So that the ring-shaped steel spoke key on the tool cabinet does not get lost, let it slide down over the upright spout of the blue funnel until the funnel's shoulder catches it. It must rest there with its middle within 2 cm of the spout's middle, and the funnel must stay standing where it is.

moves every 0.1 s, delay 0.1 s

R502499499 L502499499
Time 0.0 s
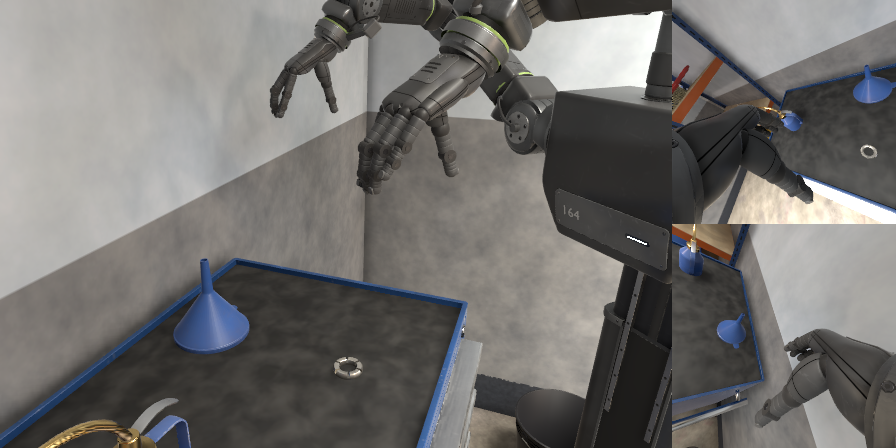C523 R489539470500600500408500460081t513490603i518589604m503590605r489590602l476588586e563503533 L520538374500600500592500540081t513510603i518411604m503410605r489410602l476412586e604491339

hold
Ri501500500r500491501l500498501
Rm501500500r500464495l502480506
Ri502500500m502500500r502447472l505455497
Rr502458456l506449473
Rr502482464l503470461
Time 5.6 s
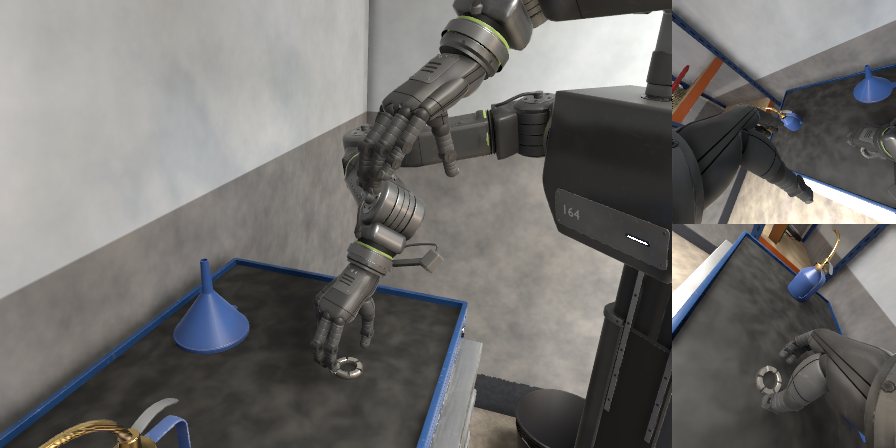C523 R506609394500600500428500431055t513506604i520573605m505573605r492534556l482533550e518563486 L520538374500600500592500540081t513510603i518411604m503410605r489410602l476412586e605491339

R501510500t500501500i500499500m500499500
Rt500505500i500498500m500498500
Rt500502500i500498500
Rt500505500m500498500
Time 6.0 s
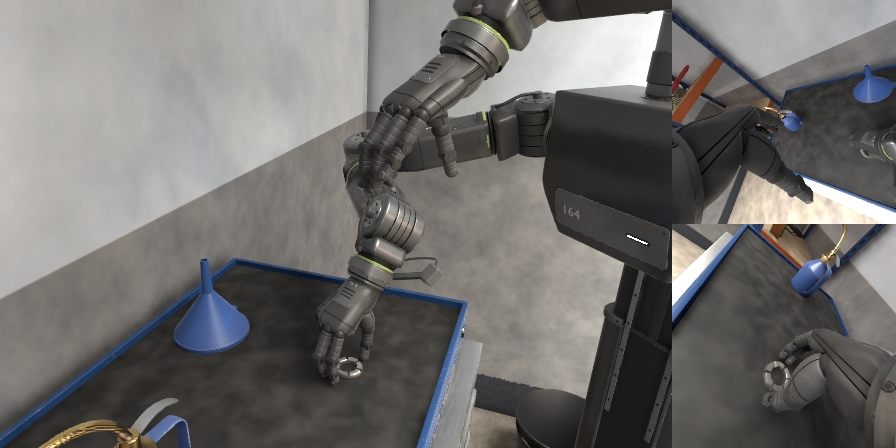C523 R506613394500600501427501431049t513509605i520571605m505570605r492534556l482533550e518564486 L520538374500600500592500540081t513510603i518411604m503410605r489410602l476412586e605491339

Rt500509499i500494500m500495500r500500498l501500498
Rt501514498i500492499m500493499
Rt501514498i500491499m500492499r500500497l501500498
Rt501513498i499492499m500491499l501500498
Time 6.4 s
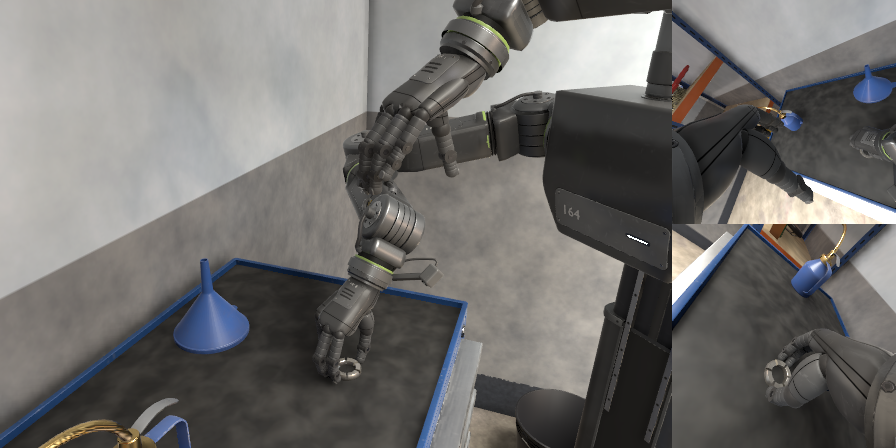C523 R506613394500600500427500431036t513517604i520566605m505566605r492534554l482533548e518564486 L520538374500600500592500540081t513510603i518411604m503410605r489410602l476412586e605491339

Ri499492499m500491498r500500498
Rt500513497i499492499r500500498l500500498
Rt500514497m500492498r500500498l500500498
Rr500500498
hold
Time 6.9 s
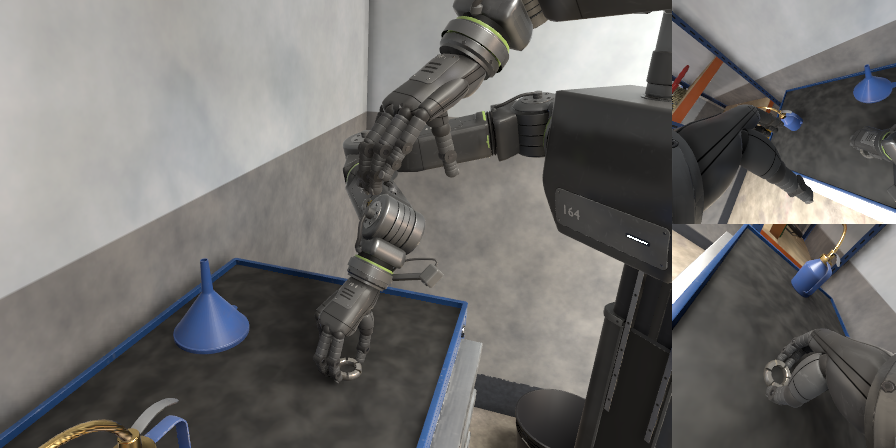C523 R506613394500600500427500431035t513517604i520565605m505564605r492533551l482533545e518564486 L520538374500600500592500540081t513510603i518411604m503410605r489410602l476412586e605491339

Rr500501498l500501498
hold
R501499500
R501494500e498493500
R500487501t501514497r500501499l500501499e498492500
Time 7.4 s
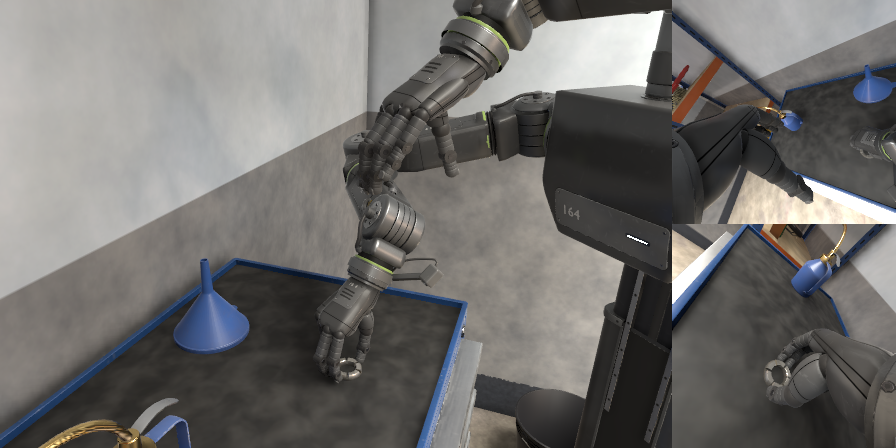C523 R506613394500600500427500431035t513517604i520565605m505564605r492534548l482534543e518564486 L520538374500600500592500540081t513510603i518411604m503410605r489410602l476412586e605491339

R497476502e497485502
R493465504
R485454508
R476448512r499501499l500501500
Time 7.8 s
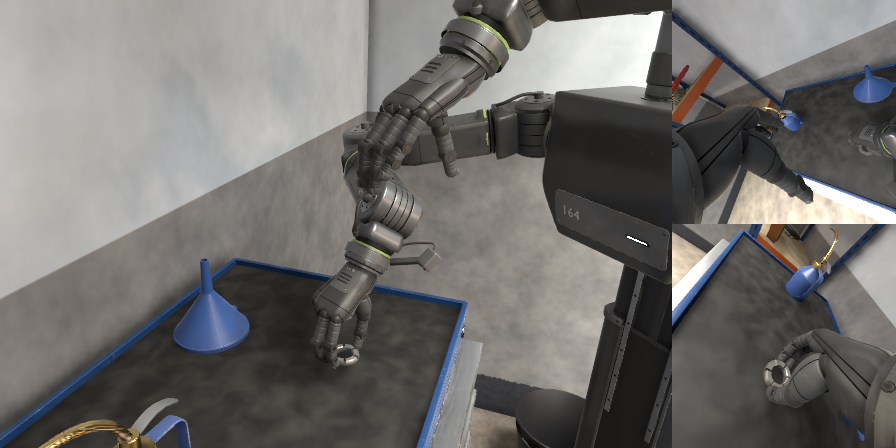C523 R503603395500600500427500431035t513517604i520565605m505564605r492535548l482535543e517559487 L520538374500600500592500540081t513510603i518411604m503410605r489410602l476412586e605491339

R467448517
R460450519
R454455522
R451460523
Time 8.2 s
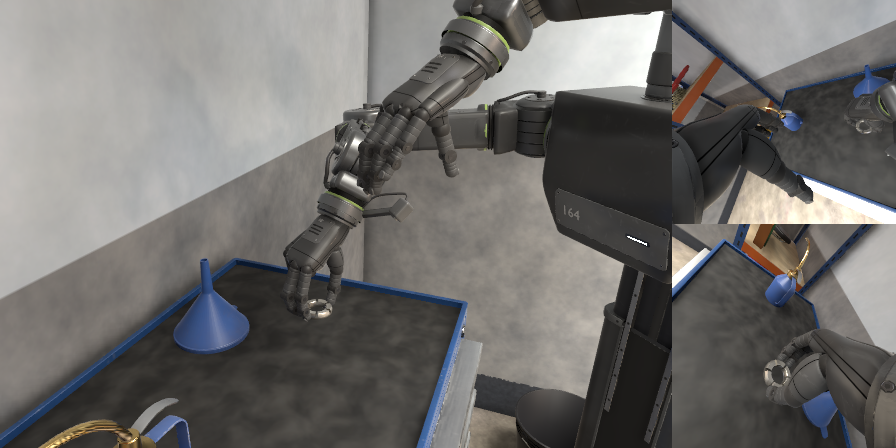C523 R494590400500600501427501431035t513517604i520564605m505564605r491536547l482535543e517553491 L520538374500600500592500540081t513510603i518411604m503410605r489410602l476412586e605491339

R448465525
R446469526e501486506 Le499501500
R444474527500500501500e501488503
R443478527e500491497
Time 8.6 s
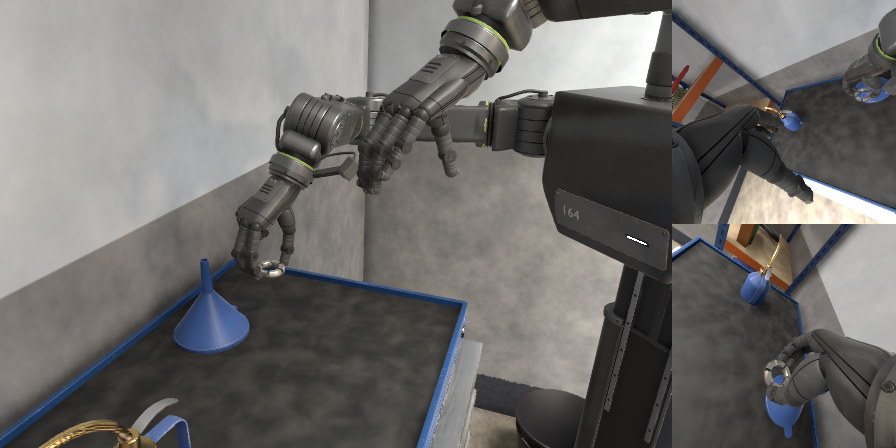C523 R474578408501600501427501431035t513517604i520564605m505564605r491536547l482535543e517547494 L520538374500600500592500540081t513510603i518411604m503410605r489410602l476412586e605491339

R446484526e500494495
R451490524
R461494519500500501500
R471497514
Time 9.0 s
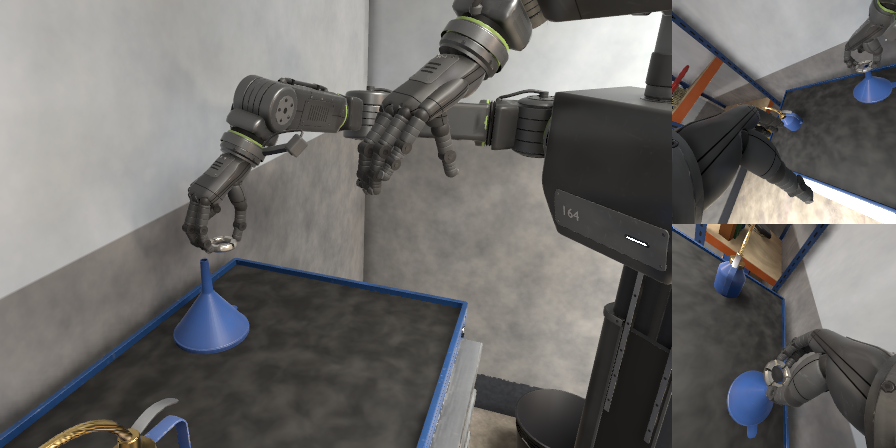C523 R460574415501600500428501431035t513517604i520564605m505564605r491536547l482535543e517545493 L520538374500600500592500540081t513510603i518411604m503410605r489410602l476412586e605491339

R483499508
R492499504
hold
R501499500500500501500
